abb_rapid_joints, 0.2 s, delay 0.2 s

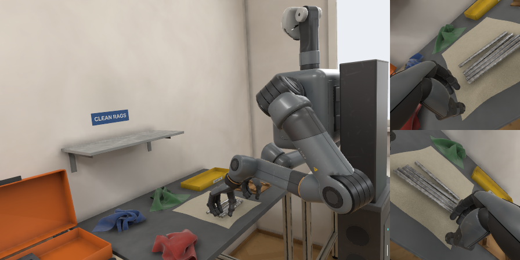R joints 8 41 -75 127 -17 -81 78, 327 -41 38, -4 -2 -100, 100 9 -4, 28, tips 16 25 124, 25 69 125, 6 69 125, -15 69 121. L joints -43 14 -33 135 -25 -60 31, 316 174 51, -2 0 -100, -100 -8 2, 28, tips 17 -24 124, 25 -69 125, 6 -69 124, -15 -69 121. Torso joints 728. Base. Camera -297 927 502, 69 -71 -13, -72 -69 -8
T_ROB_R: MoveAbsJ [7.6,40.7,-75.2,127.4,-17.2,-81.4,77.8], vmax, fine, tool0;
T_ROB_R: g_MoveTo 27.7;
T_ROB_R: Set_thumb [16.3,24.5,123.6];
T_ROB_R: Set_index [25.5,68.5,124.7];
T_ROB_R: Set_middle [5.6,68.9,124.7];
T_ROB_R: Set_ring [-14.6,69.4,120.7];
T_ROB_L: MoveAbsJ [-43.0,13.8,-33.0,135.3,-25.3,-59.8,30.6], vmax, fine, tool0;
T_ROB_L: g_MoveTo 28.3;
T_ROB_L: Set_thumb [17.0,-24.0,124.0];
T_ROB_L: Set_index [25.5,-68.6,124.8];
T_ROB_L: Set_middle [5.6,-69.0,124.2];
T_ROB_L: Set_ring [-14.6,-69.1,121.1];
Set_torso [728.4];
Set_base [0.0,0.0,0.0];

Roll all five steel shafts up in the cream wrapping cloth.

T_ROB_R: MoveAbsJ [7.3,40.8,-75.5,125.9,-17.7,-79.9,78.4], vmax, fine, tool0;
T_ROB_R: Set_thumb [16.4,24.3,123.6];
T_ROB_R: Set_index [26.0,68.6,124.7];
T_ROB_R: Set_middle [5.6,69.2,124.6];
T_ROB_R: Set_ring [-15.1,69.5,120.7];
T_ROB_L: MoveAbsJ [-43.2,13.5,-32.8,132.4,-25.9,-56.9,31.8], vmax, fine, tool0;
T_ROB_L: g_MoveTo 28.4;
T_ROB_L: Set_thumb [17.1,-24.0,124.1];
T_ROB_L: Set_index [25.2,-68.7,124.9];
T_ROB_L: Set_middle [5.6,-68.5,124.3];
T_ROB_L: Set_ring [-14.8,-69.0,121.1];
